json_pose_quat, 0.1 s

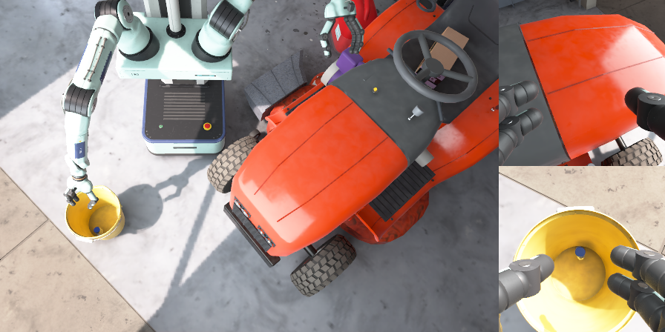R 673 -462 432, 43 -16 -89, -36 -93 0, 54, tips 0 -39 177, 15 37 178, -15 38 178. L 314 632 1141, 74 15 -66, 25 -96 6, 84, tips 0 54 177, 15 -52 178, -15 -52 178. Camera 1167 152 2180, -36 11 -93, 5 99 10
{"right": {"position": [0.673, -0.462, 0.432], "rotation": [0.042, 0.955, -0.177, 0.232], "gripper": 0.054, "thumb": [0.000, -0.039, 0.177], "index": [0.015, 0.037, 0.178], "middle": [-0.015, 0.038, 0.178]}, "left": {"position": [0.314, 0.632, 1.141], "rotation": [0.024, -0.902, -0.130, -0.411], "gripper": 0.084, "thumb": [0.000, 0.054, 0.177], "index": [0.015, -0.052, 0.178], "middle": [-0.015, -0.052, 0.178]}}

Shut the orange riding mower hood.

{"right": {"position": [0.673, -0.462, 0.433], "rotation": [0.043, 0.955, -0.178, 0.232], "index": [0.015, 0.038, 0.178]}, "left": {"position": [0.308, 0.617, 1.150], "rotation": [0.039, -0.907, -0.103, -0.407], "gripper": 0.085, "index": [0.015, -0.053, 0.178]}}
